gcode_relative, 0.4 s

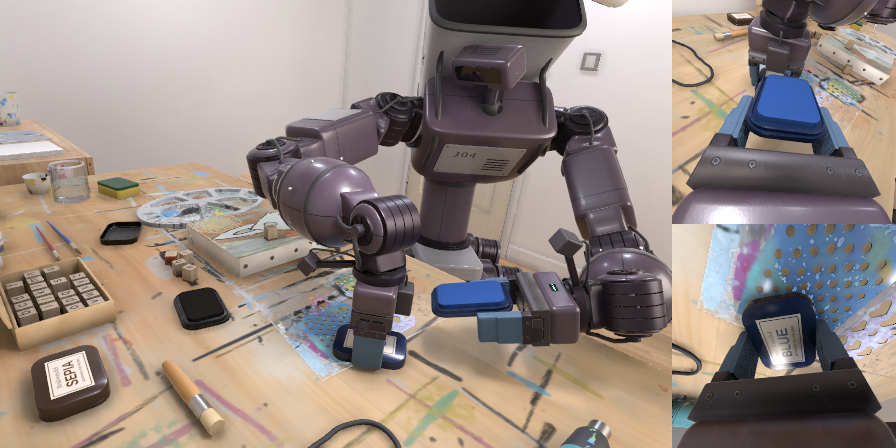R 850 -283 16, 0 -1 -100, -99 15 -1, 70. L 852 -139 80, -14 -96 -23, -99 14 2, 70. Camera 1346 -337 382, -93 -1 -37, -3 100 6

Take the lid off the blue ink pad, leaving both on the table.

T1 G91 G1 X0.1 Y-0.1 Z-1.0 A0.0 B0.0 C0.0 S94.0
T2 G91 G1 X0.0 Y0.0 Z0.0 A0.0 B0.0 C0.0 S60.0
